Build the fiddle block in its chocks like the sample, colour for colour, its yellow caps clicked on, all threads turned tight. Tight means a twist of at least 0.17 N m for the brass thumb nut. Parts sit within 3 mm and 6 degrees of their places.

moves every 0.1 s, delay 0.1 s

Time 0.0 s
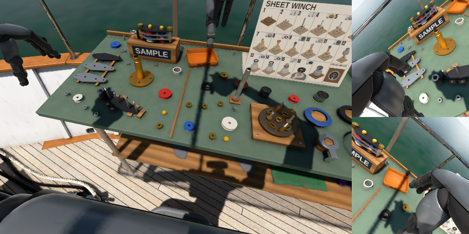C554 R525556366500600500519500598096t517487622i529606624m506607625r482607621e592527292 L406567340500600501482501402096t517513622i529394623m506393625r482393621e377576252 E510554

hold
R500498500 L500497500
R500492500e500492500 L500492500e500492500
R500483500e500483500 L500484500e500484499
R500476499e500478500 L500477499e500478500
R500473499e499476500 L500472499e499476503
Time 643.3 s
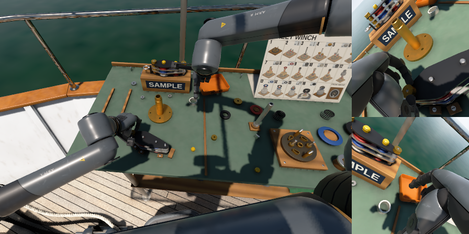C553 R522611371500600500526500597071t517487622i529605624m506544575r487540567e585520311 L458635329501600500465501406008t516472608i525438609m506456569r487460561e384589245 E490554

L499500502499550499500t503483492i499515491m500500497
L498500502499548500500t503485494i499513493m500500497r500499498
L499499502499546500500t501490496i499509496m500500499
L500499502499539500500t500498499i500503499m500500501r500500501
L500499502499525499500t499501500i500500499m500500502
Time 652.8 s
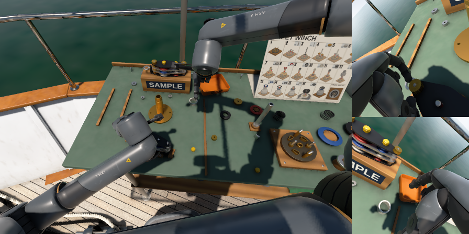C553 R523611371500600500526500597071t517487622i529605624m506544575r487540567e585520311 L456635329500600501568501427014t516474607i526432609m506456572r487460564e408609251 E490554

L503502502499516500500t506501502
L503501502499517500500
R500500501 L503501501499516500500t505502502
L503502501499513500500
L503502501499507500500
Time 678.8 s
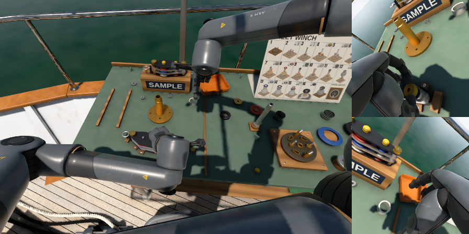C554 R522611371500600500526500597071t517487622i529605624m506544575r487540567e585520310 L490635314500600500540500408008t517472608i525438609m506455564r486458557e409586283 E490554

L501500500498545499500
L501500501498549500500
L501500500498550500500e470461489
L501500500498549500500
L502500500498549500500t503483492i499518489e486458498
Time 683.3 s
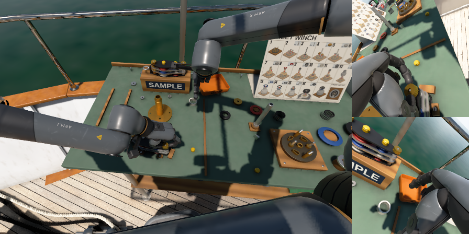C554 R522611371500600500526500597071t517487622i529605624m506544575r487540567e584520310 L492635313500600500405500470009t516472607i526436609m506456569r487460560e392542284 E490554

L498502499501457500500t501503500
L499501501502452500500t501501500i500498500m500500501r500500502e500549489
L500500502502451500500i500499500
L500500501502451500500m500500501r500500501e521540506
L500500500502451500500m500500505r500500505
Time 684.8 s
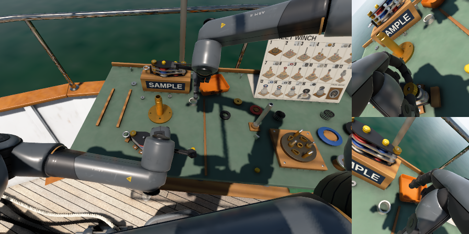C554 R522611371500600500526500597071t517487622i529605624m506544575r487540567e585520311 L491635314500600500501500400008t517470607i526436608m506456570r487460563e400579281 E490554

L501500500499549500500t503482491m500500497r500500497
L501500499498548500500t503483492m500500497
L501499499498548499500t504484492i499516491m500500497r500499498e493455504
L501499499498546499500t503488494i499512494
L501498499499539500500t501496498i500504498m500500501r500500501
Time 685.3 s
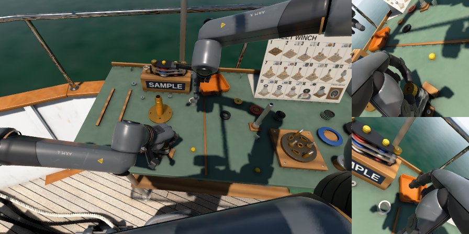C554 R522611371500600500526500597071t517487622i529605624m506544575r487540567e585520310 L492635314500600500423500437007t516470607i526436609m506456566r487459559e389557279 E490554

L501497500500529500500t500501500i500499500m500500502
L500497500500516500500t500502500
L500497500t500502500i500498500
Lt500502500i500498500
Li500498500
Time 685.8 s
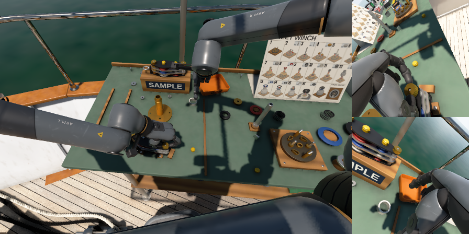C554 R522611371500600500526500597071t517487622i529605624m506544575r487540567e584520311 L492635313500600500403500477010t516472607i526434609m506456567r487459559e394539286 E490554

L500500501500500500500t501502500m500500504r500501503
L501500500500501500500t501502500i500499500m500500506r500501505
L501500499500500500500m500500506r500500505
L501500498500491500500m500500504r500500504
L500502498500479500500
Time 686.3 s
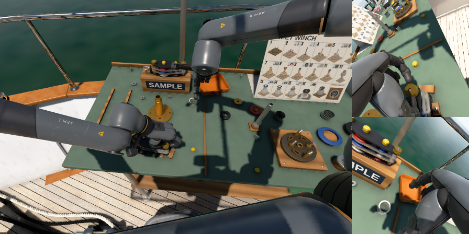C554 R522611371500600500526500597071t517487622i529605624m506544575r487540567e584520310 L492635313500600500403500477014t517474607i526432609m506456572r487460564e395539286 E490554

L498503499500465500500t500501500e481550479
L498502499501456500500
L499501500502453500500
L500500500502452500500e512544498
L501500500501452500500
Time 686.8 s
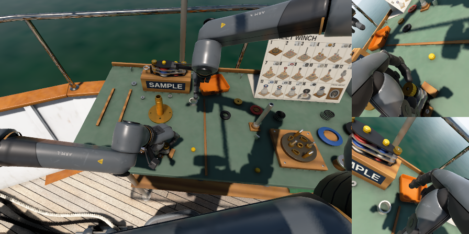C554 R522611371500600500526500597071t517487622i529605624m506544575r487540567e585520311 L492635314500600500443500418015t517475607i526432609m506456574r487460566e390567278 E490554

L501500500502451501500m500500501e530539511
L500500500502451501500t501497499i500502499m500499500
L500500499502453501500t501498500i500502500m500500501e539537509
L500500498501461501500t500496500i499504500
L501500498501473501500t500498501i500504501
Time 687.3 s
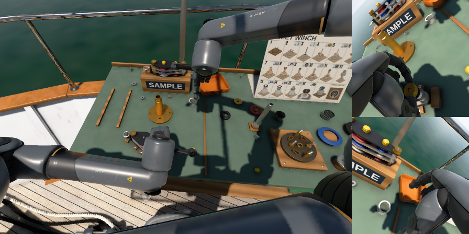C554 R522611371500600500526500597071t517487622i529605624m506544575r487540567e585520311 L491635314501600500520500402013t517474607i526434608m506456575r487460566e404584281 E490554

L501500499500495501500t500502500i500505500
L500500500499517501500t501499499i500502499m500500499e487484503
L500501501499535500500t501491496i499509495m500500497r500499498
L501501500499545500500t502483493i499515491r500500497
L501500499499549500500t502482493i499516491m500500497r500500497e463461491
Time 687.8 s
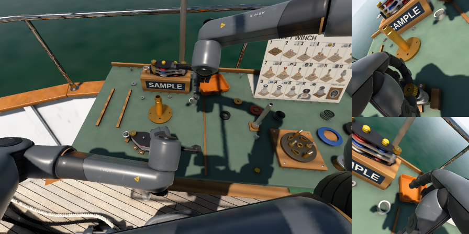C554 R522611371500600500526500597071t517487622i529605624m506544575r487540567e584520310 L491635314500600500516500401009t518472607i525438608m506456574r487460566e403583281 E490554

L501500499498550500500t503481492i499517490m500500497r500500497
L501500499498550500500i499518490m500500497r500500497e473458492
L500499498498550499500t503483493i499517491m500500497r500500497
L500499498498551499500t503484493i499516492m500500497r500500497e494449507
L501499498499549500500t502489495i499512494
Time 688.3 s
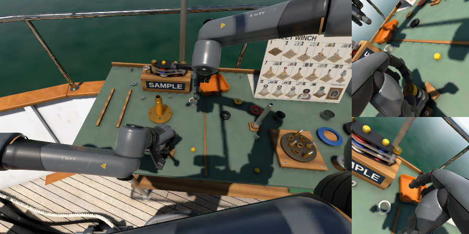C554 R522611371500600500526500597071t517487622i529605624m506544575r487540567e585520310 L492635314500600500432500427008t516471607i525437609m506456569r487460561e389562278 E490554

L501498499499540500500t501497499i500504498m500500501r500500501
L501497500499528499500t501501500i500500499m500500502r500500502
L501498499500506500500t501502500i500499499
L500499499500483501500t500502500i500498500
L498502498500465501500t500502500i500497500
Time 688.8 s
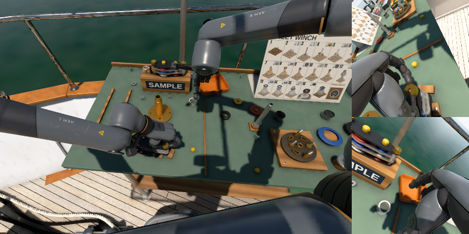C554 R522611371500600500526500597071t517487622i529605624m506544575r487540567e584520310 L492635313500600500403500477009t516472608i525436608m506456569r487460561e394540285 E490554

L498502499501455500500t500503500i500497500e486559478
L498502501502450500500t500501500i500497500m500500502r500500502
L500501502502449500500t501501500m500500503r500500503
L500500502502449500500t501500500m500500502e520544503
L500499501503449500500m500500504r500500504
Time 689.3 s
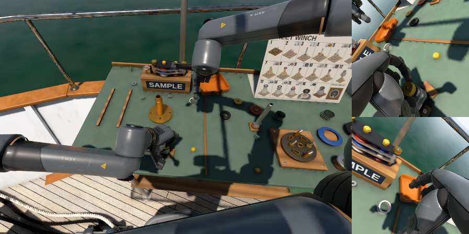C554 R522611371500600500526500597071t517487622i529605624m506544575r487540567e585520311 L492635314500600499447499415014t516475608i526432609m506456571r487460563e390568277 E490554

L499499500503449501500t501497499i500502499m500500502r500500503e536540511
L499498500502450501500t500498500i500502500m500500502
L499498500502458501500t500496500i500504500r500500501
L499499499502470501500i500504501e527523501
L499500500501493501500t500499500i500504500
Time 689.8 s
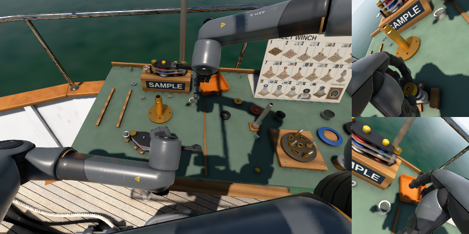C554 R522611371500600500526500597071t517487622i529605624m506544575r487540567e584520310 L491635314501600499531499405011t517473607i526434609m506456575r487460566e407588281 E490554

L499500501500516500500t501499499i500503499
L499500501499534500500t501491496i499509495m500500497r500500497e470472499
L500500500499545500500t502483493i499515491
L501500500499549500500t502483493i499516491m500500497r500500497e463460492
L501500499499550499500t503482492i499518490m500500497r500500497
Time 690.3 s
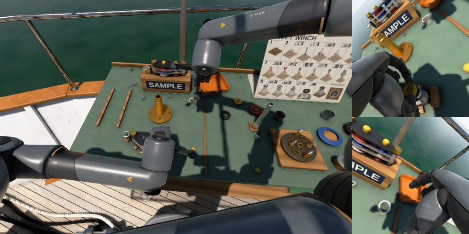C554 R522611371500600500526500597071t517487622i529605624m506544575r487540567e585520310 L491635314499600500499500400008t517471607i525437608m506456572r487460564e400580280 E490554

L501499499498549499500t503482492m500500497r500500497
L501499499498550500500m500500497r500500497e484457499
L501499498498550500500t503484493i499516491m500500497r500500497
L501498498499548499500t503488495i499512494e507441518
L501497499499541499500t501496498i499505498m500500501r500500501
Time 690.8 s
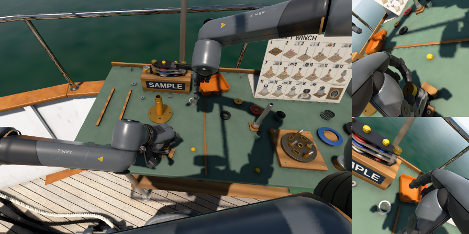C554 R522611371500600500526500597071t517487622i529605624m506544575r487540567e585520310 L492635314499600500419499441007t516470607i525436609m506456568r487460560e389557279 E490554

L501496500500530499500t501501500i500499500m500500502r500500502
L501496500500516500500t500502500
Lt500502500i500498500
L500499500t500503500i500497500
hold
